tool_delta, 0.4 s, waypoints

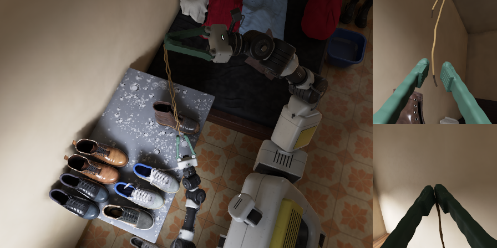R -66 581 468, -96 -26 -13, -14 0 99, 0. L -71 1300 458, -18 -62 77, 97 0 22, 20. Camera 1540, -3 93 38, 100 4 0

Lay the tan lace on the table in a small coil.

R500500500500500500502 L497499506
